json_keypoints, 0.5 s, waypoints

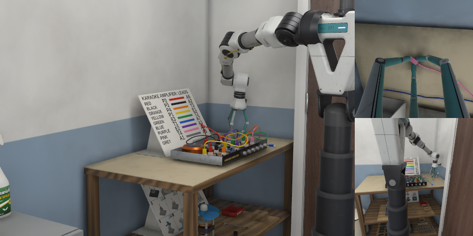R -298 -808 853, -1 -15 -99, 16 97 -15, 17, tips 0 -17 199, 13 7 198, -11 6 198. Base. Camera 1673 1066 1345, -64 -76 -15, -76 64 0
{"arm": {"points": [-296.7, -789.7, 971.5, -301.2, -826.1, 855.8, -295.3, -790.4, 850.1], "thumb": [0.0, -16.5, 198.6], "index": [12.9, 7.4, 198.5], "middle": [-11.1, 6.1, 198.0]}, "base": [0.0, 0.0, 0.000]}

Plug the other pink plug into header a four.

{"arm": {"points": [-297.1, -790.0, 994.4, -300.2, -818.1, 877.4, -297.0, -798.6, 874.3], "thumb": [0.0, -8.8, 195.9], "index": [2.3, 1.7, 195.0], "middle": [-0.9, 1.1, 194.8]}, "base": [0.1, -0.2, 0.000]}
